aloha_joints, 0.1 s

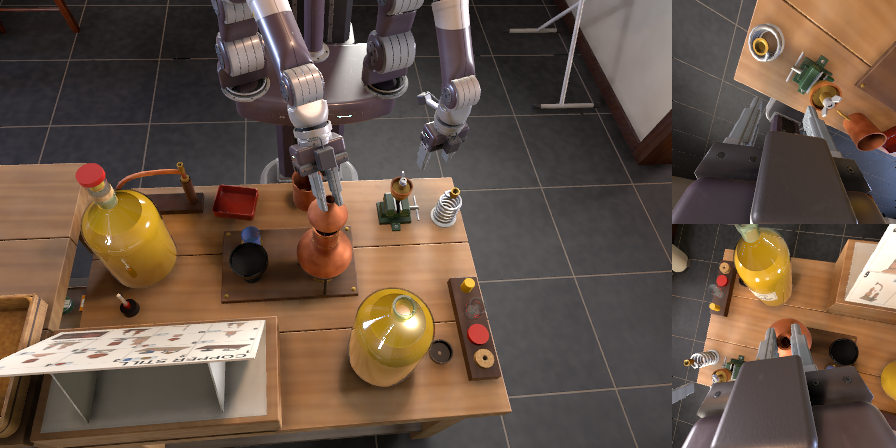R joints -21 8 16 91 -1 30 1, 537 -8 1046, 56 21 -80, 35 -94 0, 22. L joints 18 -2 23 118 0 41 0, 333 276 904, -1 -1 -100, 31 -95 0, 61. Torso joints 592. Base. Camera 1039 -84 1813, -50 9 -86, 9 99 6
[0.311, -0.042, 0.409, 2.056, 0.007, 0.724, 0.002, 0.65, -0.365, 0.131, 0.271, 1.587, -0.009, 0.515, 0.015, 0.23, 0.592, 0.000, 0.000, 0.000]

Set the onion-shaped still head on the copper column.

[0.311, -0.042, 0.409, 2.057, 0.007, 0.724, 0.001, 0.65, -0.364, 0.132, 0.274, 1.589, -0.008, 0.508, 0.014, 0.14, 0.592, 0.000, 0.000, 0.000]
